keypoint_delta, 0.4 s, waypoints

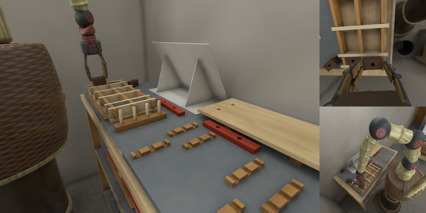R -343 197 931, 1 99 12, -86 7 -51, 66. Base. Camera 321, -1 38 92, 100 3 0

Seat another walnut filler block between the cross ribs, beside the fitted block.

R501515523491507467507496475 B500500500
